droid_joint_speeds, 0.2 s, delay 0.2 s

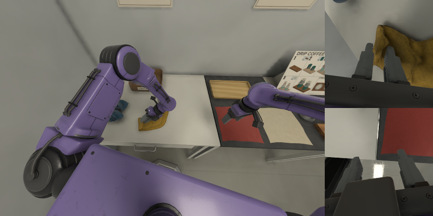R joints 136 47 32 114 -48 -72 36, 461 -252 959, -1 0 -100, 50 -87 0, 64. L joints 113 -4 22 97 -23 -86 -66, 370 221 840, -39 63 -67, 35 -58 -74, 22. Torso joints 772. Base. Head 17 58. Camera 117 18 1474, 51 16 -85, 29 -96 0

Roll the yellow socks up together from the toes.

[-0.03, 0.01, 0.00, -0.03, -0.01, 0.01, -0.03, 0.31, 0.79, 1.22, -0.32, 0.92, -1.12, 1.11, -0.39, 0.38, 0.005, 0.000, 0.000, 0.00, 0.00, 0.00]
